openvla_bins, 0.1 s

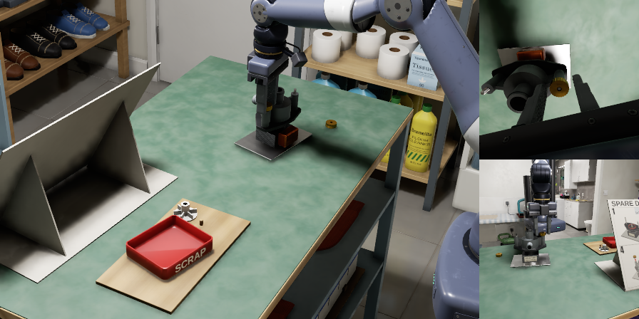R 60 -124 1769, -3 84 54, -46 46 -76, 41. Camera 969, 3 -84 -54

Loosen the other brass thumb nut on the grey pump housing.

128 128 128 128 128 128 4
